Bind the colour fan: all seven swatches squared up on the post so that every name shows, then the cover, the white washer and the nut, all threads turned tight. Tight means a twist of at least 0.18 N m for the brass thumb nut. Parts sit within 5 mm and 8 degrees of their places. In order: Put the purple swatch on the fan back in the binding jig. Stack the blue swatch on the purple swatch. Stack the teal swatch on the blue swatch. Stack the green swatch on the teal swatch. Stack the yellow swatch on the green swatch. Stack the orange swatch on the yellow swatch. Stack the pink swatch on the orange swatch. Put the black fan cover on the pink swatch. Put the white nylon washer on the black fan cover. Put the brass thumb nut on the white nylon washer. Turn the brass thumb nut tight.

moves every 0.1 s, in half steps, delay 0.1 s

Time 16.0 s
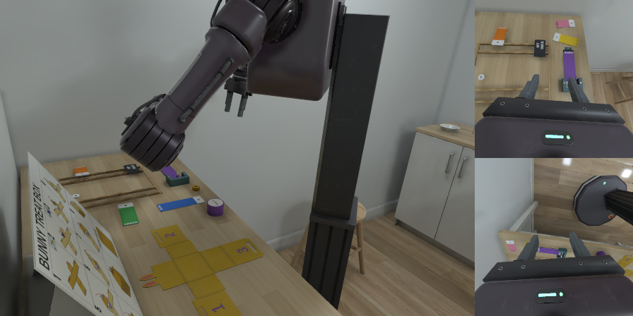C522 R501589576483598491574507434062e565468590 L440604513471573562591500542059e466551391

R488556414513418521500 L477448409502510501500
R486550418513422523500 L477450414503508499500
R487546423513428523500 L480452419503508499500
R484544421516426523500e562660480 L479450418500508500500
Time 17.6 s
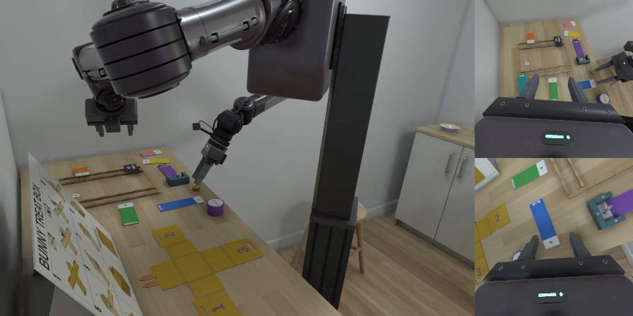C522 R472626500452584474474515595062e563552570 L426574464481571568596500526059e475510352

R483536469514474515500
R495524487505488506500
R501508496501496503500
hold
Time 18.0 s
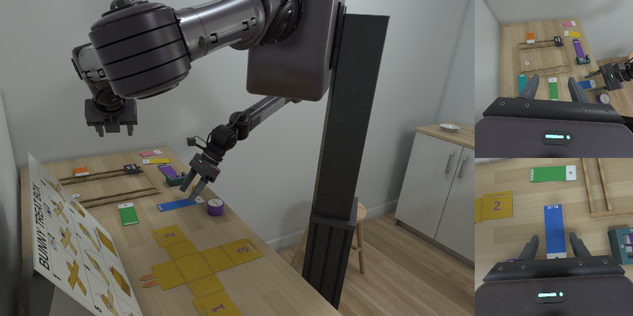C522 R467633491449581472452500588062e556557565 L426574464481571568596500526059e475510352

hold
R503500502
hold
hold
R505500503 L502500504
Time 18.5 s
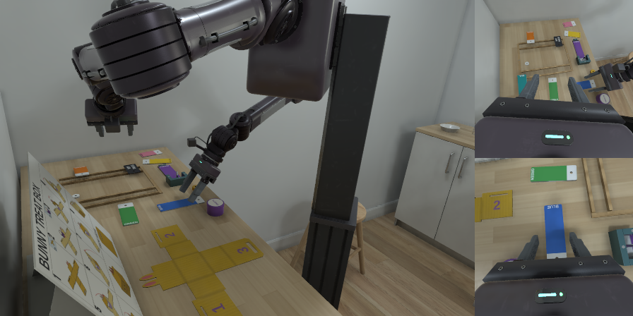C522 R467633491449581472452500588062e556557565 L426574464481571568596500526059e475510352

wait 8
R503498499
hold
hold
R502498501
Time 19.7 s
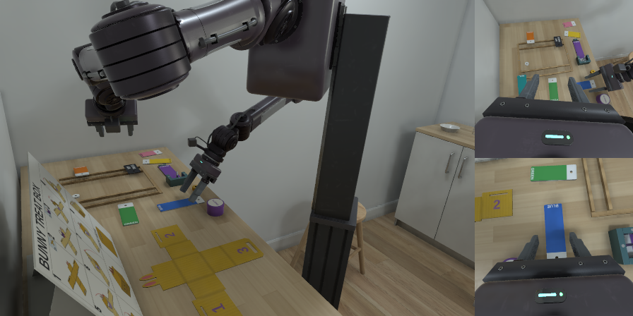C522 R467633491449581472452500588062e556557566 L426574464481571568596500526059e475510352

hold
R500500500
R496510499
R493522500
R494522498 L502498501
R497516498
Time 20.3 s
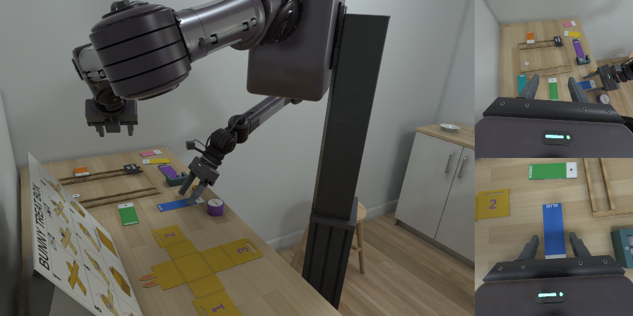C522 R466636491449581472452500588062e555557564 L426574464481571568596500526059e475510352

R498508499
hold
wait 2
R502498501500500500469
hold
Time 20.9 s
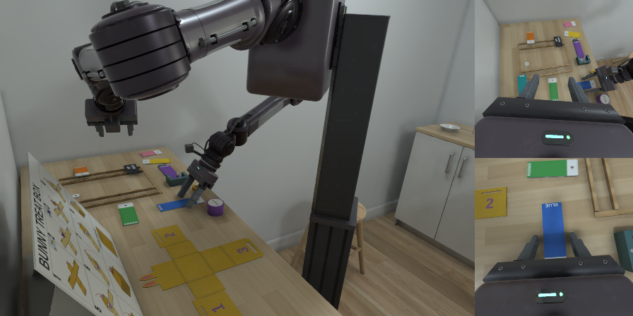C522 R465638491449581472452500588062e554558563 L426574464481571568596500526059e475510352

hold
hold
hold
hold
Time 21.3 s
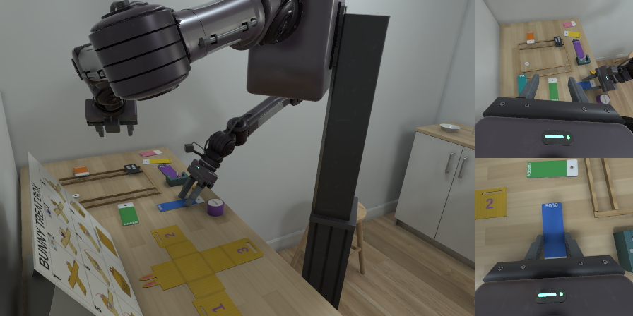C522 R465638491449581472452500588044e554558563 L426574464481571568596500526059e475510352

R501488503500502500500
R497466508500508500500
R490456518500518500500e513498502
R484462528500530500500
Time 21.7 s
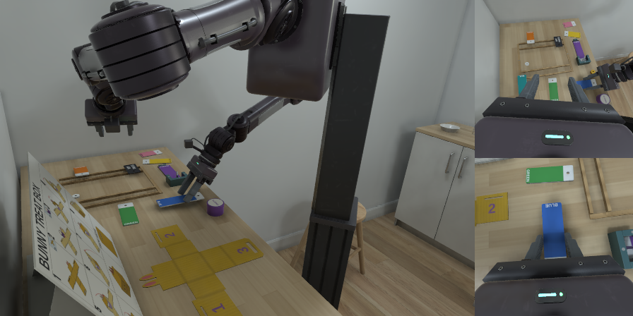C522 R464633492448581474456500590044e555558564 L425574464481571568596500526059e475510352

R481472531500536500500
R479478534500538500500
R479486534500538500500
R480490533502538501500
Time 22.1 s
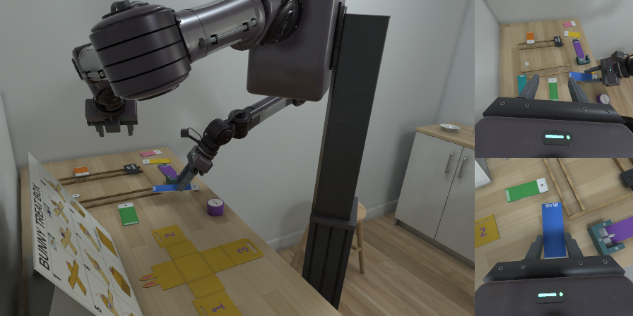C522 R459628499443581489481500598044e557559563 L426574464481571568596500526059e475511352

R482492534502536501500
R481494535500536500500
R482496534500538500500
R482496534502538501500
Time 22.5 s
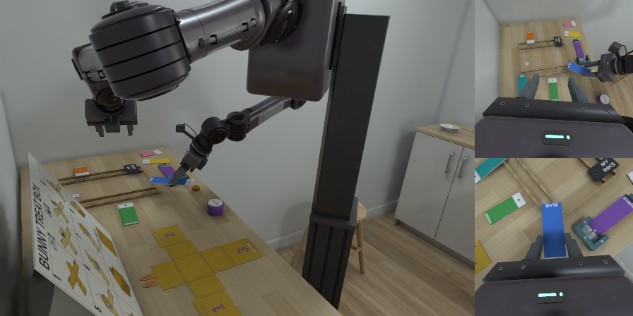C522 R455626506442581505510500600044e555561559 L426574464481571568596500526059e475511352

R482498534502538501500e474514475
R482498534500538500500
R482498534500538500500
R482498534502536501500
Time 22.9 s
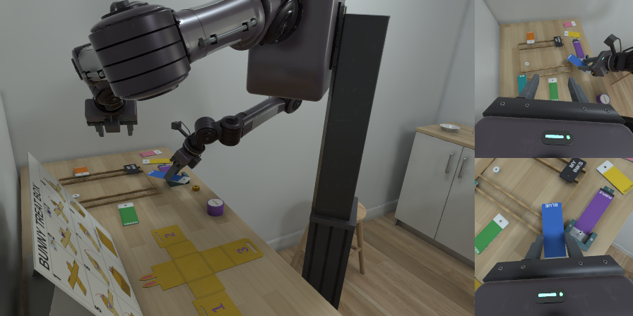C522 R450626514446581522538500592044e549564554 L426574464481571568596500526059e475511352

R485496533502536501500
R485496533500538500500
R485498533500538500500
R485498533500538500500
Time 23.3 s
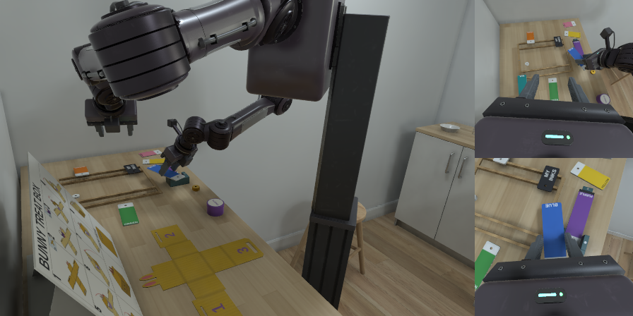C522 R446626521454581537563500578044e539565551 L425574464481571568596500526059e475510352

R486498531500536500500
R487496530500534500500
R489496527500530500500
R492498519500524500500
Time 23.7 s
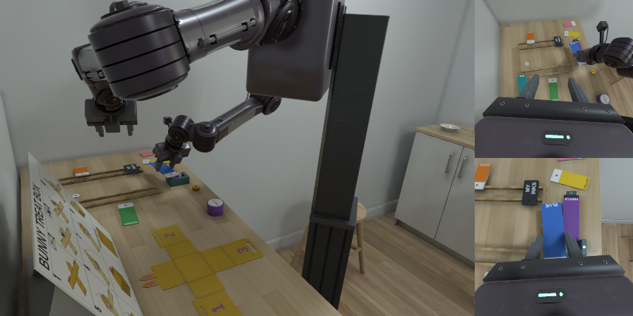C522 R443625528466581548581500558044e529564547 L425574464481571568596500526059e475510352

R497498512500514500500e481500482
R501498506502506501500e493502488
hold
hold
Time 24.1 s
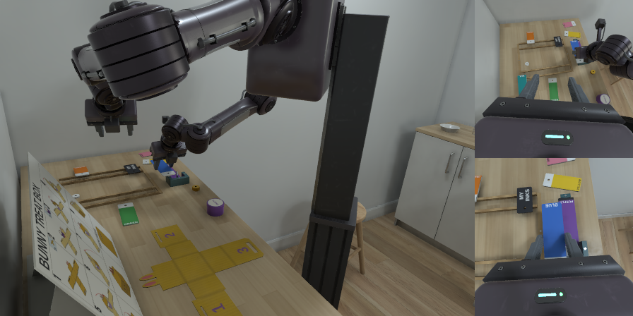C522 R442625530470581551587500550044e525563544 L425574464481571568596500526059e475510352

R502498501
hold
hold
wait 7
R511500515
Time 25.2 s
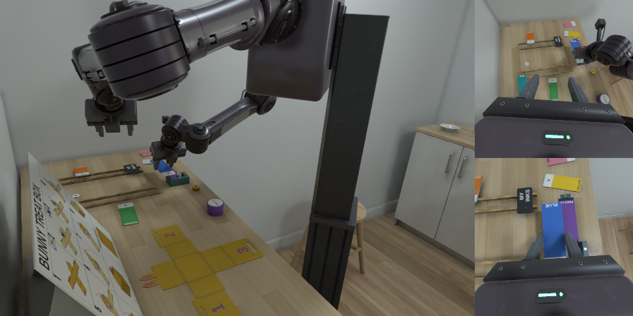C522 R441625530470581551586500550044e524563544 L426574464481571568596500526059e475510352

R520500531
R526500540
R526500540
R520502531
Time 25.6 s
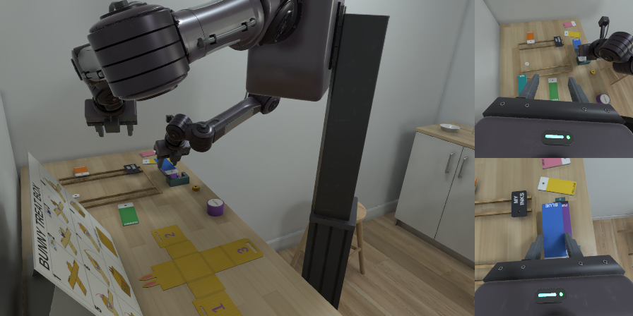C522 R445626535470581551586500550044e529563548 L425574464481571568596500526059e475510352

R514504519
R507504507
R504506501
R503506499
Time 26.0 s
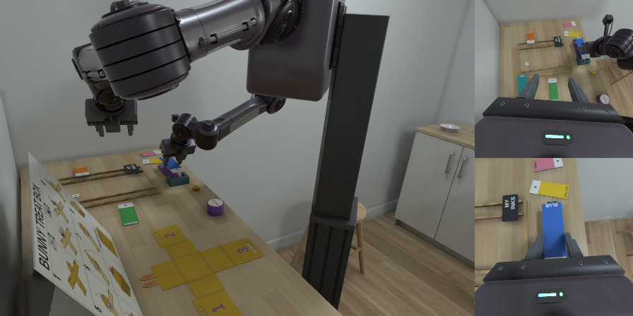C522 R448627540470581551586500550044e534564550 L426574464481571568596500526059e475510352

R502508501
R502512501
R504516501
R504520501
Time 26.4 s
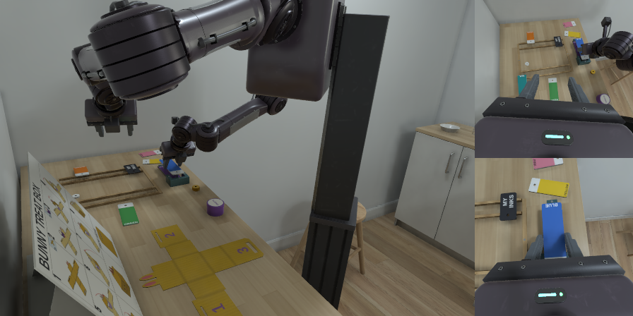C522 R447629540470581551587500550044e535564549 L425574464481571568596500526059e475510352

R504524501
R503524499
R503522499
R502514501
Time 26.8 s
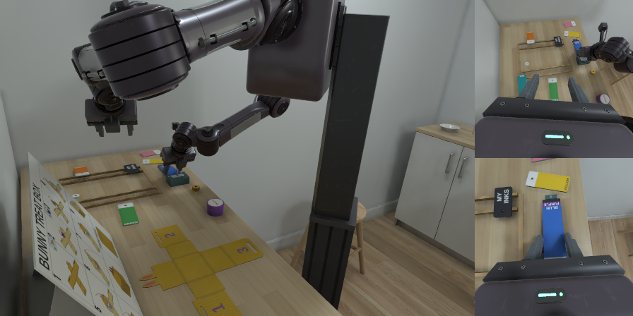C522 R448634539470581551586500550044e536566546 L426574464481571568596500526059e475510352

R502506501
hold
hold
R502500501500500500519
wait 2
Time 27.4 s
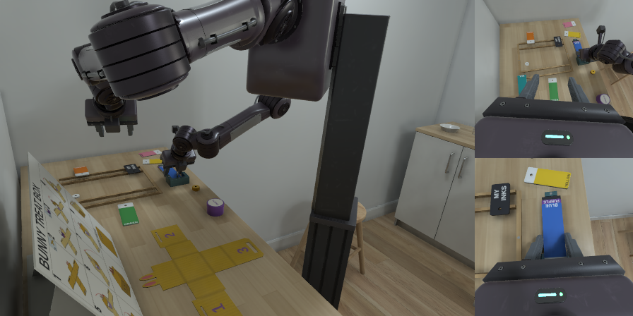C522 R448636539470580551586500550044e537566545 L426574464481571568596500526059e475510352

hold
hold
hold
R506484502
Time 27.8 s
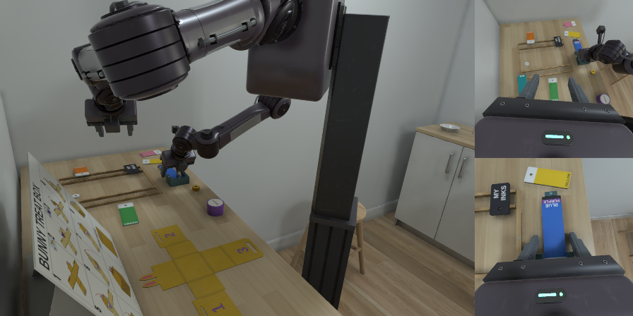C522 R448636539470581551586500550063e537566545 L425574464481571568596500526059e475510352

R508460503500496500500
R515444510500488500500e515488539
R529436518500478500500
R542444524500470500500
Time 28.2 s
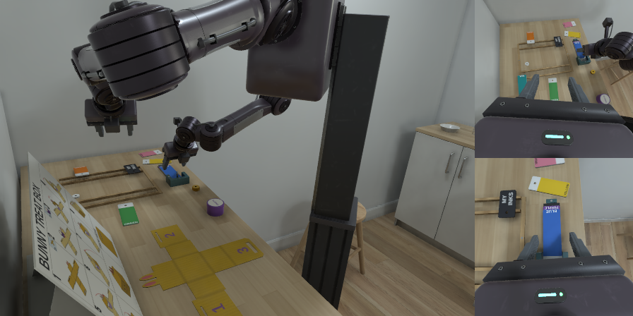C522 R450627541467581549583500556063e538565550 L425574464481571568596500526059e475510352

R545460526500464500500
R547476527500462500500
R545484526500462500500
R546490524499464502500
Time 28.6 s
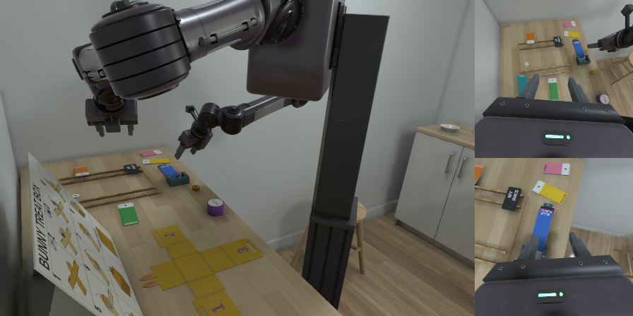C522 R459619546455581538565500576063e558559561 L426574464481571568596500526059e475510352

R546492524499464502500
R546494524502462501500
R546496524502462501500
R547496523500464500500e547430542
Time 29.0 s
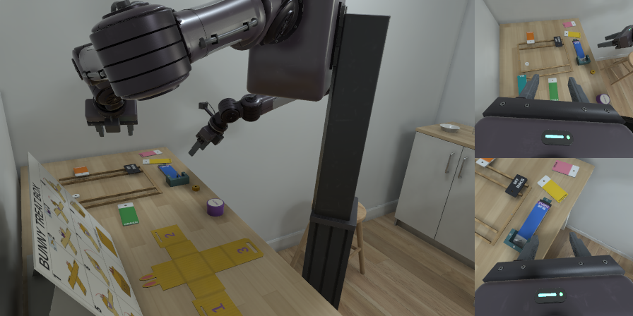C522 R469618551446580525541499591063e579549566 L426574464481571568596500526059e475511352

R547496520498464499500e533426544
R539496517498470499500
R530496513500478500500
R519498508500486500500
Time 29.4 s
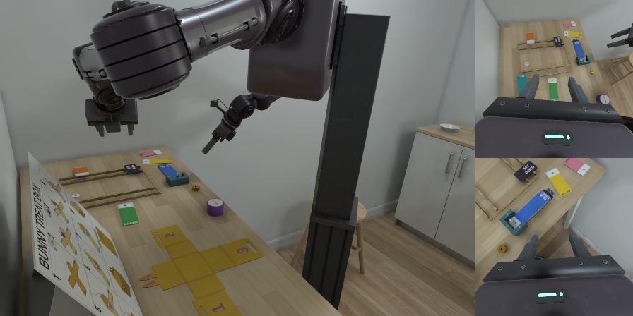C522 R478617556442581510518500598063e587533575 L426574464481571568596500526059e475510352

R509498504500494500500
hold
hold
hold
R501500498 B500499502
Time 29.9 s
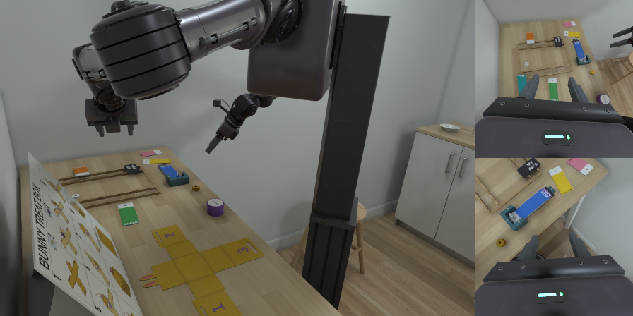C522 R480617556441581508513500599063e587528578 L426574464481571568596500526059e475511352

B500498507
B501496515
B502493523
B503491530
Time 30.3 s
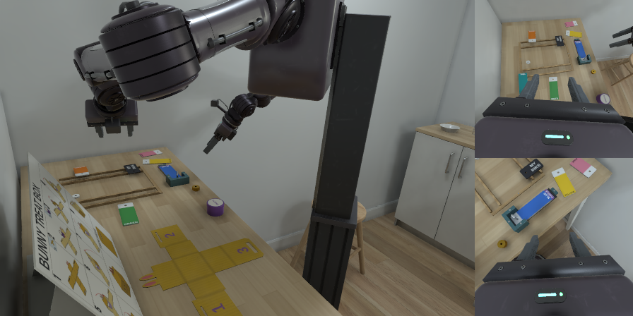C522 R477617555441581506510500600063e584528580 L426574461479571568596500530059e477511351

B503489537
B503487544
B504485551
B505484557
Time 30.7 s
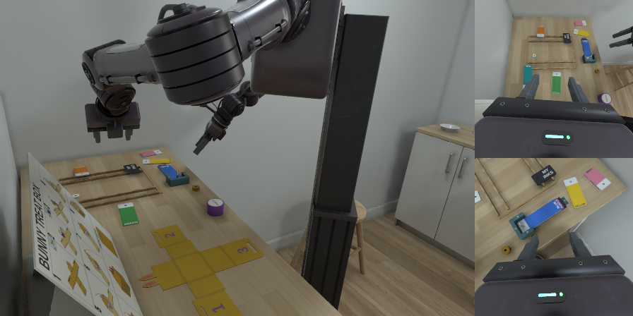C522 R467617552441581499498500600063e571529588 L427574452471571565591500541059e490511349

B505482562
B505481566
B506480571
B507479575
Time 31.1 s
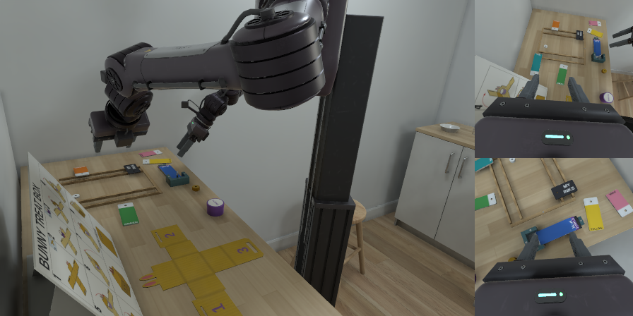C522 R451617543442581487478500598063e548529599 L432574438459571558581500558059e513511349

B507477578
B507477579
B507477581
B507477582
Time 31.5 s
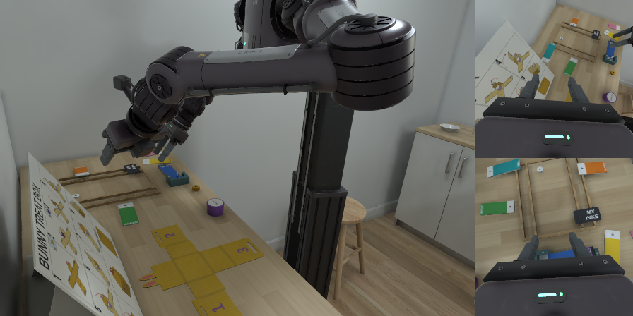C522 R435617528447581474455500590063e515529606 L441574421446571546565500576059e541511355

B507476581
B507477580
B507477579
B507478577
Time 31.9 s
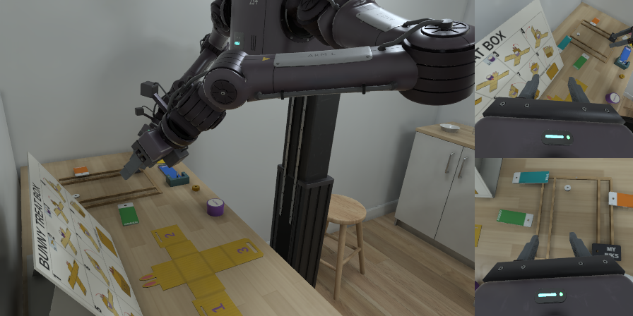C522 R422617509455581461435500576063e481529604 L455574408437571531544500590059e568511368

R502498501 B506479574
B506480570
B506481565
B505483560
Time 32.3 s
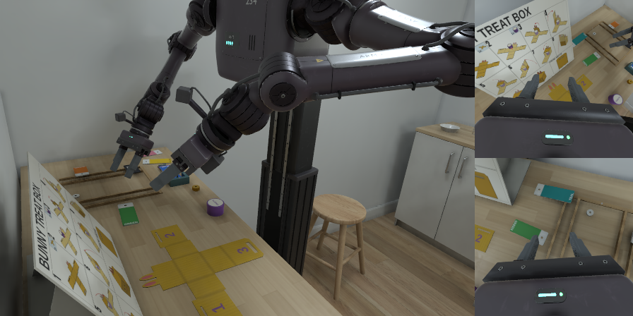C522 R415617490465581452419500559063e450528596 L470574398431571516523500597059e590511385

B504485555
B504486549
B503487543
B503489536
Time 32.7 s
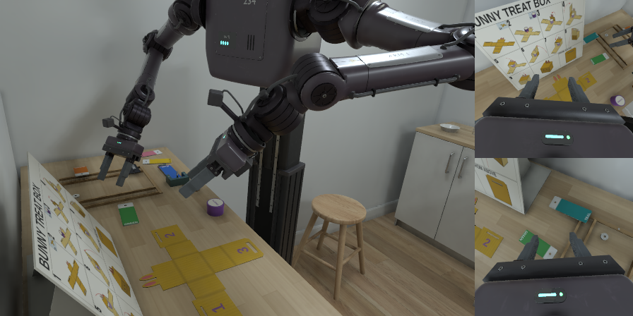C522 R413617475473581447411500545063e429528584 L482574394429571505507500600059e603510401

B502492528
B501494521
B501496513
hold
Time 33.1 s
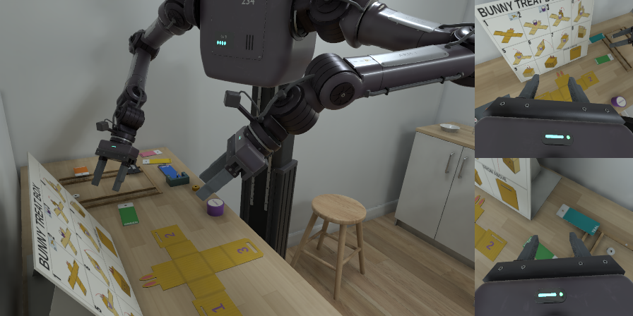C522 R413617468478581445407500538063e419528577 L488574392429571499499500600059e609510411

hold
hold
hold
hold
R494502498500492500500
